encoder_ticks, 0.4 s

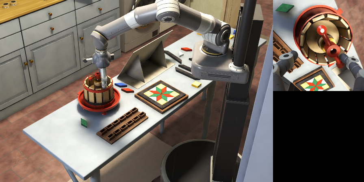R joints -50 54 -50 94 25 59 39, 643 122 989, 5 -13 -99, 38 -91 14, 105, tips 0 -64 176, 30 125 157, 0 64 178, -30 122 159. Torso joints 876. Base. Camera 154 1807 2147, 14 -80 -58, -98 -18 1
1484,2668,1484,3118,2334,2722,2486,105,0,-64,176,30,125,157,0,64,178,-30,122,159,876,0,0,2048

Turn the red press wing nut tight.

1453,2646,1485,3160,2337,2696,2483,104,0,-65,176,30,124,157,0,63,178,-30,126,156,876,0,0,2048
